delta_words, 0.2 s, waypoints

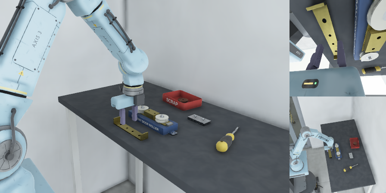R -38 368 825, 0 100 0, 77 0 64, 39. Base. Camera 412, 0 33 94, 100 -1 0

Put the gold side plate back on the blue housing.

R down 16 B500500500
